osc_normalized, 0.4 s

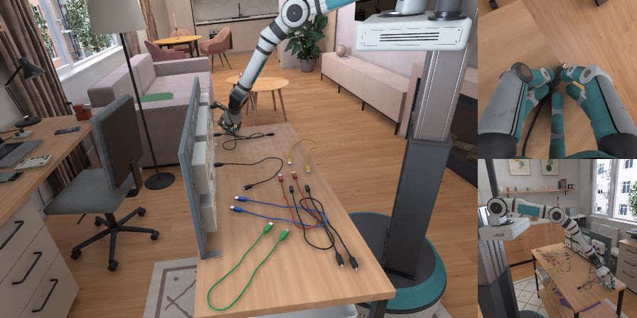R 779 35 826, 51 -33 -79, -72 -67 -18, 25, tips 0 -20 146, 19 -6 147, 12 17 147, -12 17 147, -20 -7 147. Base. Camera 21 1221 1410, 45 -75 -48, -88 -47 -9

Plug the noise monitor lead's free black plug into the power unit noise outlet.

[0.018, -0.012, -0.036, 0.002, 0.000, -0.004, 0.68, 0.000, 0.000, 0.000, 0.000, 0.000, 0.000, 0.000, 0.000, 0.000, 0.000, 0.000, 0.000, 0.000, 0.000, 0.000, 0.000, 0.000, 0.000]
